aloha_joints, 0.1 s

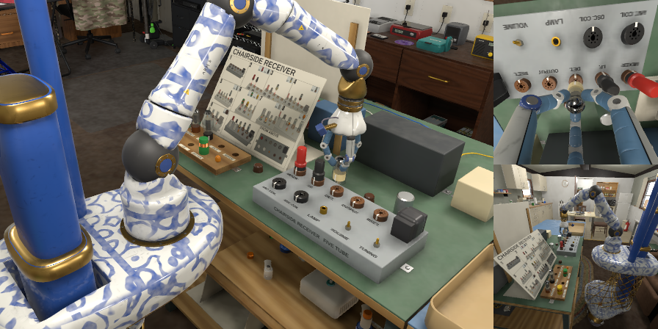R joints -1 31 -24 95 15 58 -82, 513 -123 945, -1 0 -100, 58 82 -1, 21, tips 0 -19 146, 16 9 146, -16 9 146. Torso joints 507. Base. Camera -355 -711 1528, 59 63 -51, 74 -67 3
[-0.020, 0.544, -0.417, 1.661, 0.254, 1.011, -1.438, 0.15, 0.000, -0.019, 0.146, 0.016, 0.009, 0.146, -0.016, 0.009, 0.146, 0.507, 0.000, 0.000, 0.000]

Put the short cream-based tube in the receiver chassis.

[-0.022, 0.546, -0.415, 1.672, 0.254, 0.993, -1.437, 0.05, 0.000, -0.003, 0.139, -0.005, -0.002, 0.134, 0.005, -0.001, 0.134, 0.507, 0.000, 0.000, 0.000]
